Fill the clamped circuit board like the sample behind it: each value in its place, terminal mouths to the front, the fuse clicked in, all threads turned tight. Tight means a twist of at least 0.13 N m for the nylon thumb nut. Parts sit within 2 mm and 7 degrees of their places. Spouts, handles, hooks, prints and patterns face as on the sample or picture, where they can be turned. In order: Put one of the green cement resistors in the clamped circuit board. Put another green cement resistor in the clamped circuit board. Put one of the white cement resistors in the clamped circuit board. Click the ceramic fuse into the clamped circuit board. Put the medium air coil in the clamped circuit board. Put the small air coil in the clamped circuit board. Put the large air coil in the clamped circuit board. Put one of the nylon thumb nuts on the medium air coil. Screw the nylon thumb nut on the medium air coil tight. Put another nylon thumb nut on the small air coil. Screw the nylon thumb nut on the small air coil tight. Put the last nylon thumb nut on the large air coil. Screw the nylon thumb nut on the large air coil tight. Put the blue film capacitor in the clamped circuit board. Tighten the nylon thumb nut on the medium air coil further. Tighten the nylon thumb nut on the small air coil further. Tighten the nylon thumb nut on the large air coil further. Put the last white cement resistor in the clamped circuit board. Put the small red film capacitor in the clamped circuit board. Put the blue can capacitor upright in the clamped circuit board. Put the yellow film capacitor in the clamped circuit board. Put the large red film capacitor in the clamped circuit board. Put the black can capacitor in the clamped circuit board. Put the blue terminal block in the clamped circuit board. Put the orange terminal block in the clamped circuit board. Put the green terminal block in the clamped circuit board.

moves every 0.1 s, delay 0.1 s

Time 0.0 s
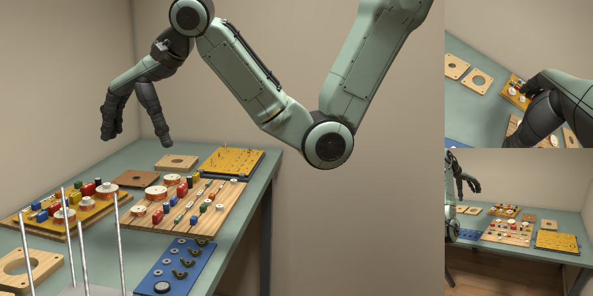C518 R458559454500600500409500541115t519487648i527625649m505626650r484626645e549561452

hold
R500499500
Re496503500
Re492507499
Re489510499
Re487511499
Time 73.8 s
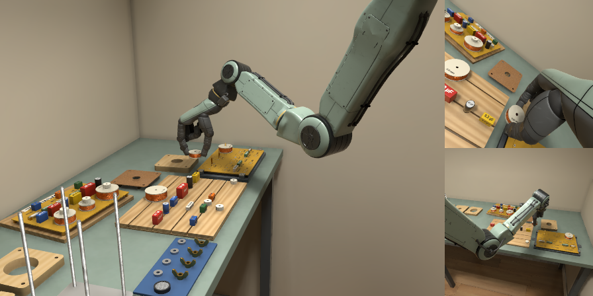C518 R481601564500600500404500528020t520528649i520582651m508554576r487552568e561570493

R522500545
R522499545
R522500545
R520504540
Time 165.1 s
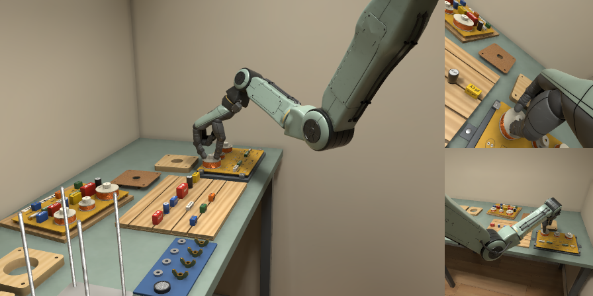C518 R489609573500600500404500528005t519537649i521572650m508552590r487549580e564569498

R514501499t502503499
R512500514t499500499
R509500522t498499500
R508500524
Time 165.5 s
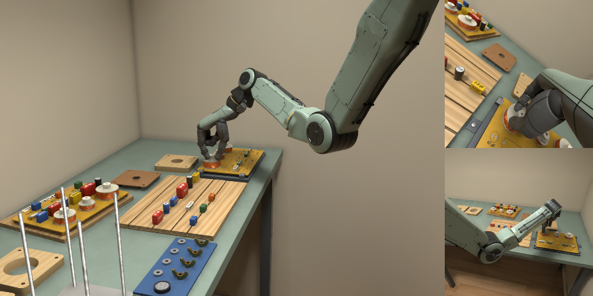C518 R493609575499600499404500528004t521540648i522576651m508552590r487549580e565569498

R504501521i499494498
R493501514i500493498
R486500501i500496499
R488500486i500499500
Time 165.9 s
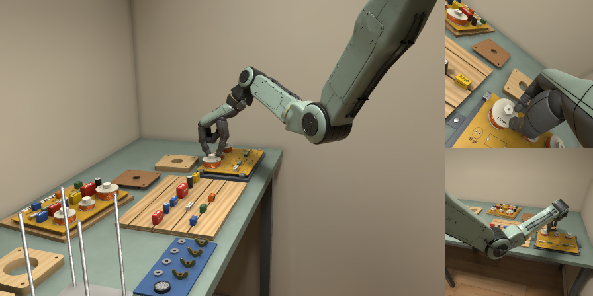C518 R492609582500600499404500528003t520540649i521571650m508552590r487549580e563565504

R492500478i500501500
R491500475
R496500479t509506499
R507500486t508509499
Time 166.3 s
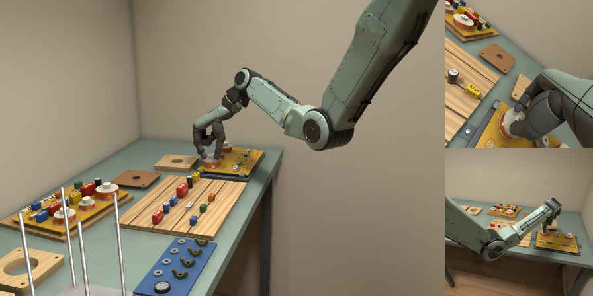C518 R489608573500600500404500528005t519537649i521572650m508552590r487549580e563569498

R513501499t502503499
R512500514t499500500
R509500522
R508500524i499500500
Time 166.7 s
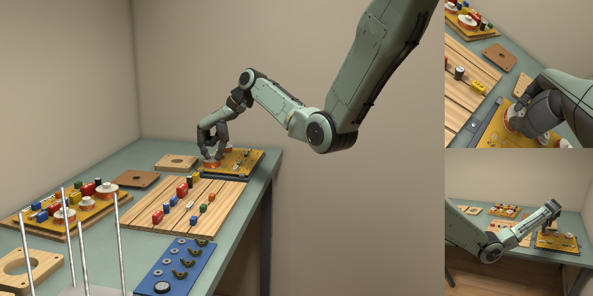C518 R493609575500600500404500528004t521540648i522576651m508552590r487549580e565569498

R504501521i499494499
R493501513
R487500500i500497499
R488500486i500499500
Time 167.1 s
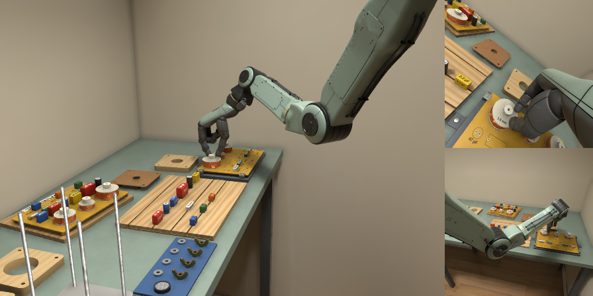C518 R492609582500600499404500528003t520540648i521571650m508552590r487549580e563565504

R492500478i500501500
R491500476
R496500479t508506500
R507500486t507509499
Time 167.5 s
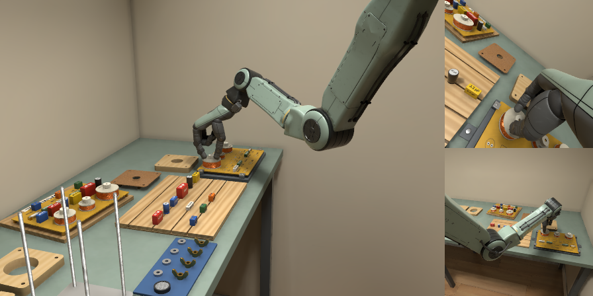C518 R489609574500600500404500528008t517535649i521572650m508552590r487549580e563568499

R513501499t502503499
R511500514t499500500
R509500522
R509500524i499500500
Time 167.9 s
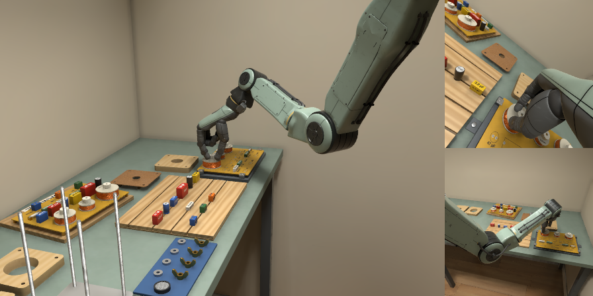C518 R493609576499600500404500528006t520540649i521578651m508552590r487549580e565568499

R509501520
R507501510i500493499
hold
R500500499
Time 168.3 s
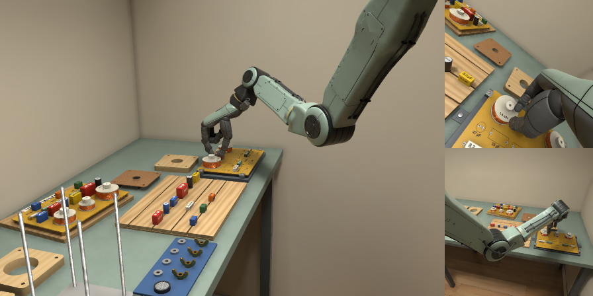C518 R496609582500600500404500528003t520540649i521572650m508552590r487549580e565567503

hold
R499500500i500501500
hold
R499500500
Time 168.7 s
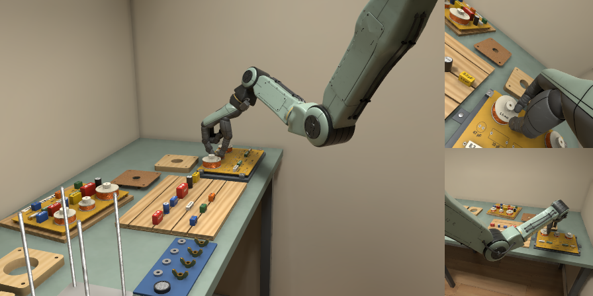C518 R496609582500600500404500528003t520540649i521571650m508552590r487549580e565567503

Ri500502500
hold
hold
Ri499501501
R498500500
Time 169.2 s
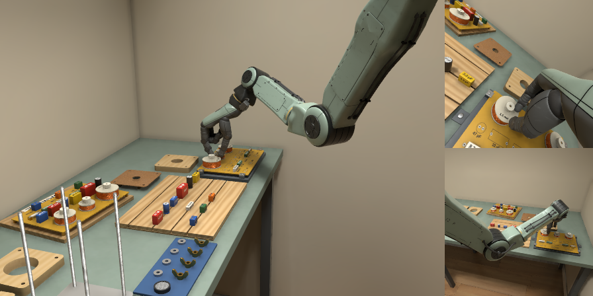C518 R495609582500600500404500528003t520540649i521573650m508552590r487549580e565567503

R490500502
R483500502
R486500493i500501500
R493501483
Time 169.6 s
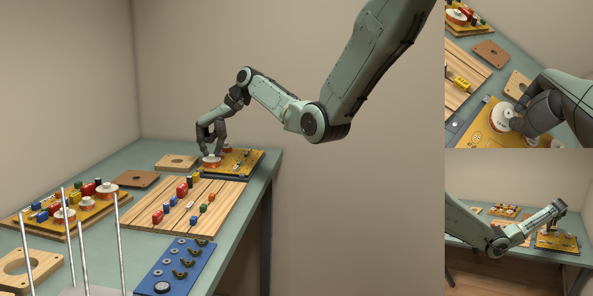C518 R490609581500600500404500528005t517538649i521573651m508552590r487549580e562565504

R493500477
R492500475t507504499i500499499
R501501481t510509499
R512501492t506509498
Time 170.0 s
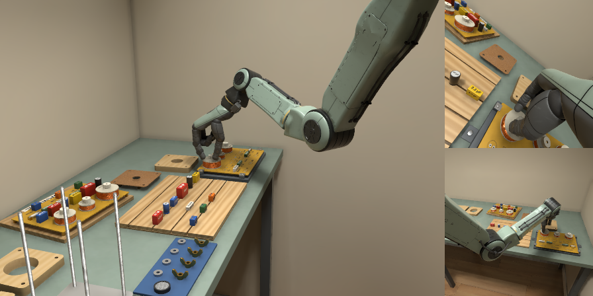C518 R489609573500600500404500528006t518537649i521573650m508552590r487549580e563568499

R514501507t501502500
R510500518t498499500
R508500522
R507500524i500497500
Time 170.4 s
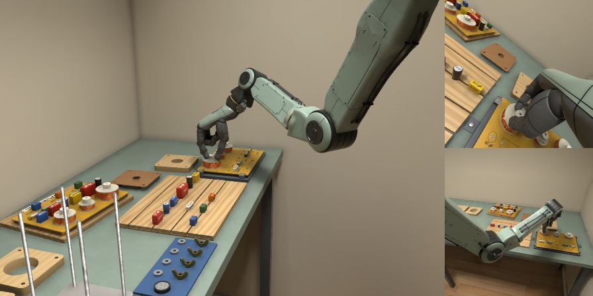C518 R493609578500600500404500528006t520540648i521578651m508552590r487549580e565568500

R499501518i500493499
R488500507i500495499
R486500492
R490500481i500501500
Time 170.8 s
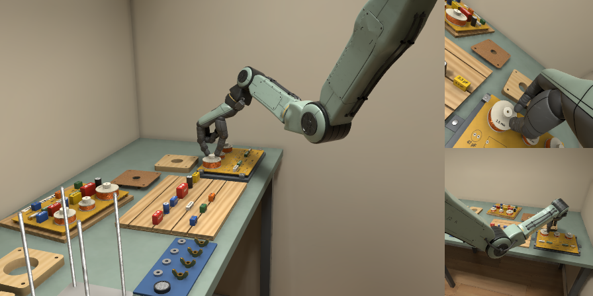C518 R491609581500600500404500528003t517539648i521571650m508552590r487549580e562565504

R492500477
R492500476t508503500
R501501481t510509499i500501500
R511500491t507509499
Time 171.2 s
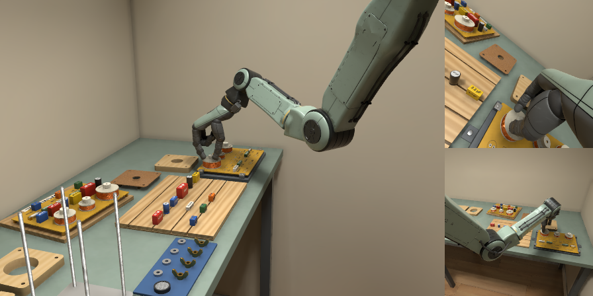C518 R489609573500600500404500528006t518537649i521572650m508552590r487549580e563568499

R514501507t501502500
R510500519t499499500
R508500523t498498500
R507500524t498499500i499498500
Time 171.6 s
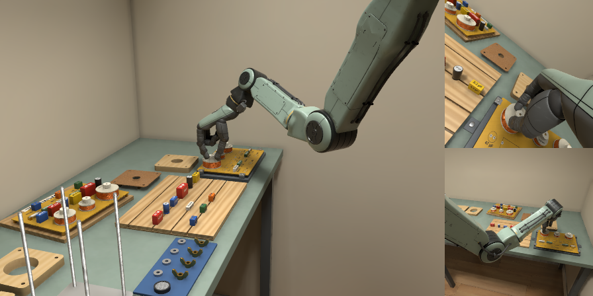C518 R493609576499600500404500528005t521540648i521577651m508552590r487549580e565569499

R499501517i500494499
R488500507i500496499
R486500493
R490500481
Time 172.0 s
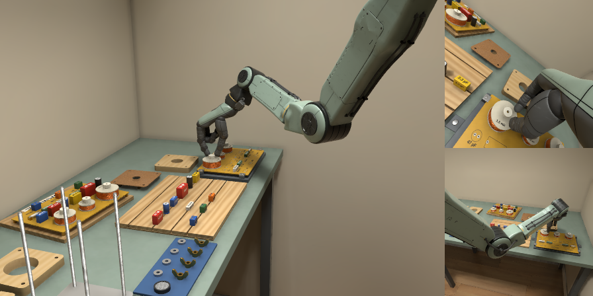C518 R491609582500600500404500528003t518539649i521571650m508552590r487549580e562565504

R492500476i500501500
R492500476t508503500
R501501481t511509499
R511501492t507509499
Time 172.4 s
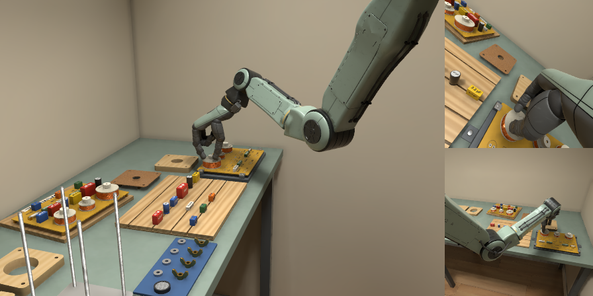C518 R489608573500600500404500528006t518537649i521572650m508552590r487549580e563568499

R514501507t501502500
R510499519t498499500
R508500523
R507500524
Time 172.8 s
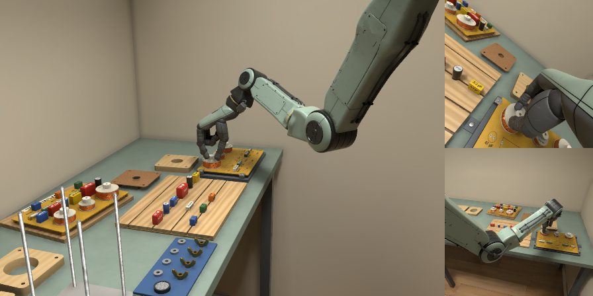C518 R493609577500600500404500528005t521540648i521577651m508552590r487549580e565569499

R499500517
R488500507i500496500
R486500492
R490500481i499500500
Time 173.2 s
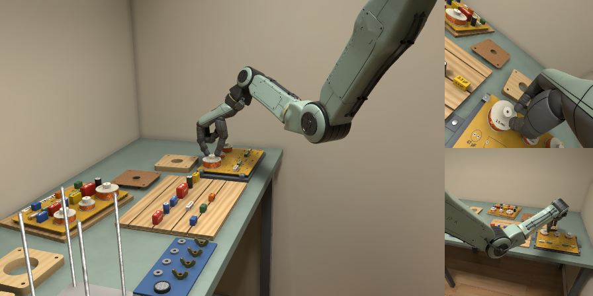C518 R491609582500600499404500528003t520540648i521572650m508552590r487549580e563565505

R492500476i500501500
R492501476t508503500
R501501482t510509499
R512500492t505508499
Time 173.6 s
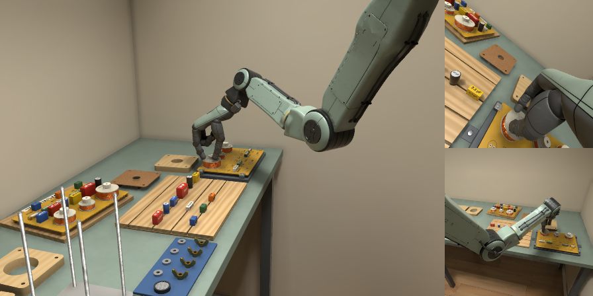C518 R489609573500600500404500528004t520538649i521572650m508552590r487549580e564569497

R514501507t500502500
R510500519t498499500
R508500522
R507501523
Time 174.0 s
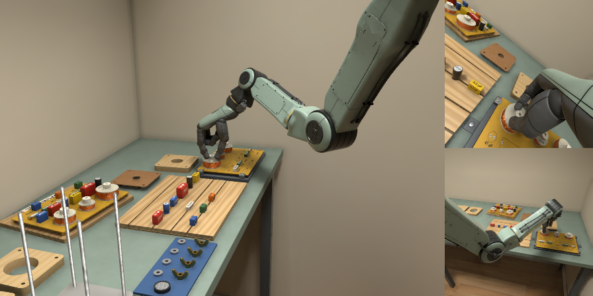C518 R493609577499600500404500528005t520540648i521578651m508552590r487549580e565569499

R499501517i500494498
R488501508i500495498
R485500493
R490500481i500500501
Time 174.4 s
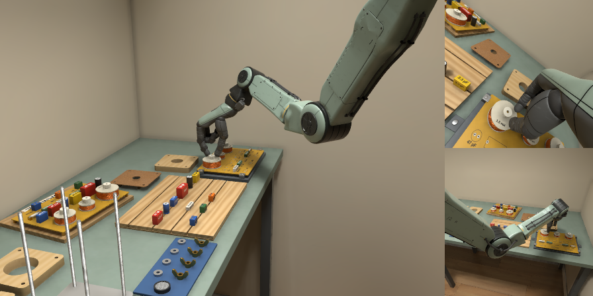C518 R491609582500600499404500528003t520539648i521571649m508552590r487549580e563565504

R493500476i500502501
R493500475t508504501
R501501481t510509500
R511500492t507509499
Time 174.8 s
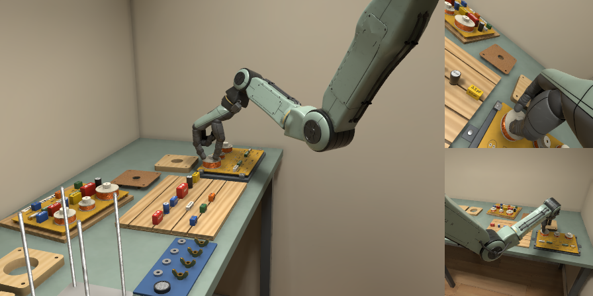C518 R489609573500600500404500528006t518537649i522572650m508552590r487549580e563568499

R513500506t501502499
R509500519t499499500
R508500523
R509500524
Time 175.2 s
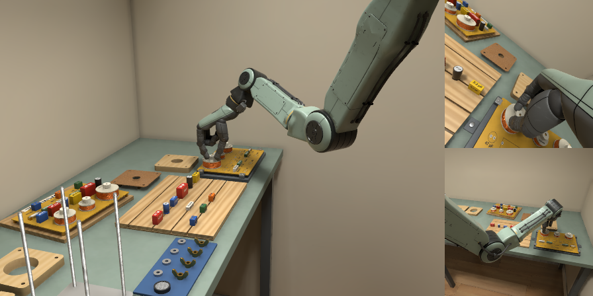C518 R493609578500600500404500528005t520540649i522578651m508552590r487549580e565568500

R509501516t499499500i499494499
Ri499495499
R501500499
hold
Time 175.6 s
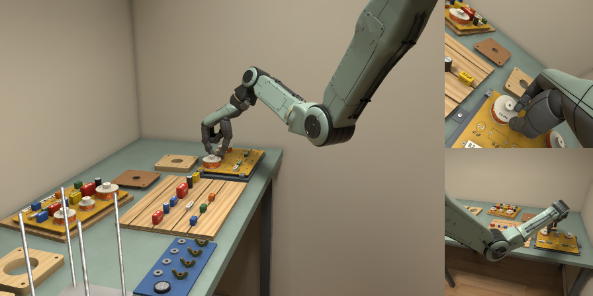C518 R496609582500600500404500528003t520540649i521572650m508552590r487549580e565566503

Ri499500500
Ri500501500
R495500502
R486500503i500502500
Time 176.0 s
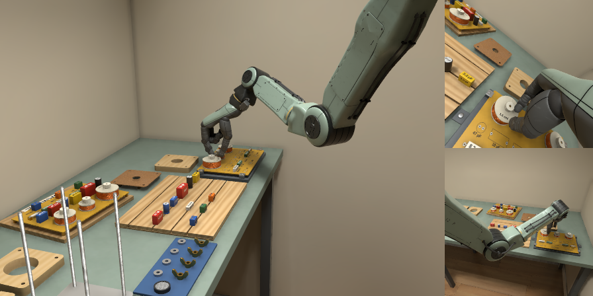C518 R495609582500600500404500528003t519539649i521571650m508552590r487549580e565567503

R483500498
R488500487
R493500479
R492500475
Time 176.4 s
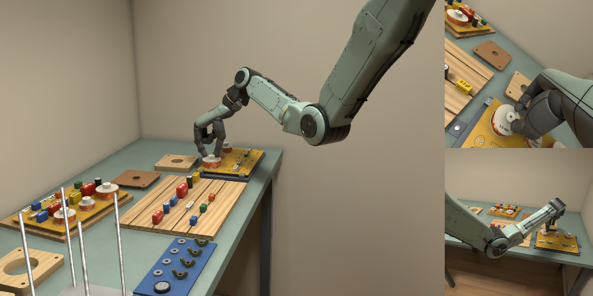C518 R490609579500600500404500529009t511534649i521573650m508552590r487549580e563567501

R496500478t510507499
R507501485t512511499
R514501499t504505499
R512500514t499500500
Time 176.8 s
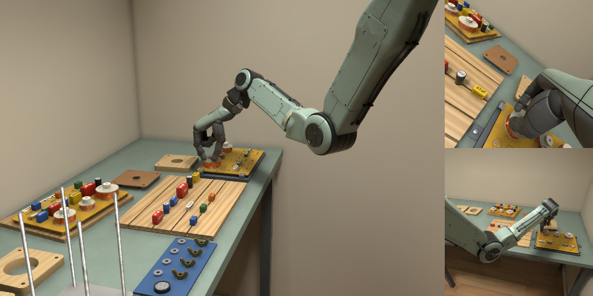C518 R492609572500600500404500528002t522541648i521573650m508552590r487549580e565570496

R508500522i500499500
R508500523
R504501521t499499500i499495499
R493501513i500494499
